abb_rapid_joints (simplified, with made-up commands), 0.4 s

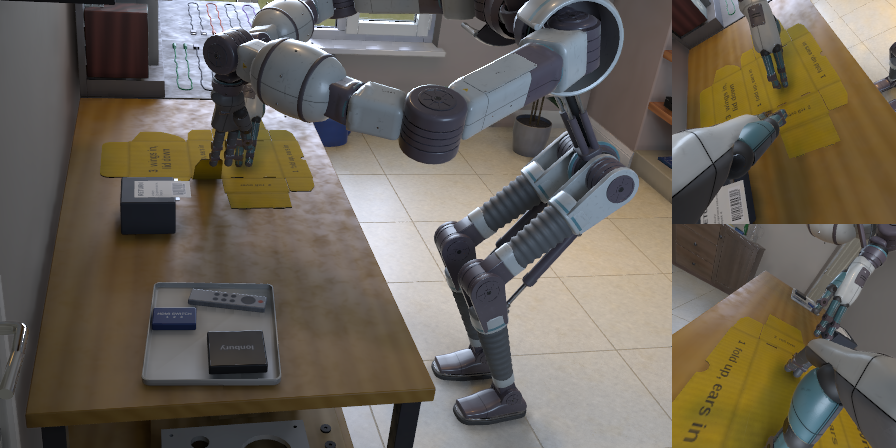R joints 107 47 -88 99 96 -47 -31, 734 -86 780, 2 2 -100, 26 97 3, 119, tips 22 -12 151, 30 130 154, 6 131 155. L joints 109 37 -74 82 80 -93 -36, 802 213 872, -10 53 -84, -17 82 54, 39, tips 72 -128 91, 37 -177 119, 9 -199 114. Torso joints 355. Base. Camera 1027 1817 1633, -24 -85 -48, -97 22 9
T_ROB_R: MoveAbsJ [107.0,46.5,-88.0,98.5,95.9,-47.2,-30.7], v10, fine, tool0;
T_ROB_R: g_MoveTo 119.0;
T_ROB_R: Set_thumb [21.8,-12.4,151.4];
T_ROB_R: Set_index [29.9,129.6,153.6];
T_ROB_R: Set_middle [6.0,130.8,154.5];
T_ROB_L: MoveAbsJ [109.4,36.5,-73.7,81.8,80.4,-93.1,-35.8], v10, fine, tool0;
T_ROB_L: g_MoveTo 39.3;
T_ROB_L: Set_thumb [72.2,-128.1,91.4];
T_ROB_L: Set_index [37.4,-177.0,119.3];
T_ROB_L: Set_middle [8.6,-198.6,113.7];
Set_torso [354.8];
Set_base [0.0,0.0,0.0];

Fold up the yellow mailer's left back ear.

T_ROB_R: MoveAbsJ [107.0,45.3,-89.2,97.3,95.0,-48.2,-29.5], v20, fine, tool0;
T_ROB_R: Set_thumb [23.7,-8.7,152.3];
T_ROB_R: Set_index [30.0,129.5,153.6];
T_ROB_R: Set_middle [4.1,134.3,155.3];
T_ROB_L: MoveAbsJ [109.4,36.2,-73.7,80.8,80.4,-92.9,-36.4], v10, fine, tool0;
T_ROB_L: g_MoveTo 36.9;
T_ROB_L: Set_thumb [72.2,-128.2,91.3];
T_ROB_L: Set_index [37.9,-176.8,119.0];
T_ROB_L: Set_middle [5.9,-192.8,122.3];
Set_base [0.0,0.1,0.0];
